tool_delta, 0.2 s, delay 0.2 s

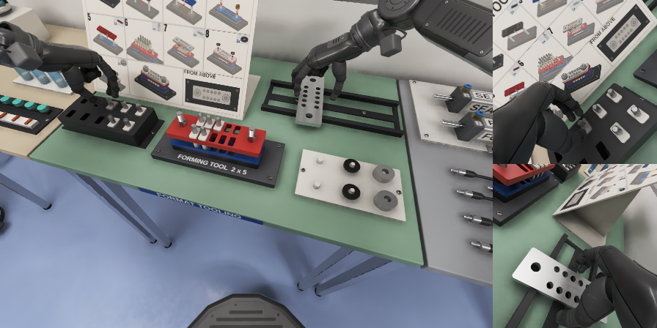R 171 353 467, 0 100 0, -96 0 28, 72, tips 15 3 124, 24 90 125, 6 90 125, -10 40 66, -22 39 60. L -315 326 417, 4 100 6, -52 7 -85, 19, tips 15 -30 124, 24 -63 126, 6 -63 125, -10 -40 66, -22 -39 59. Camera 395, 0 82 58, 100 0 0

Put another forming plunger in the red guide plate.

R500500500500500500499t500500500i500500500m500500500r500500500l500500500 L500501509500500500499t500501500i500500500m500499500r500500500l500500499
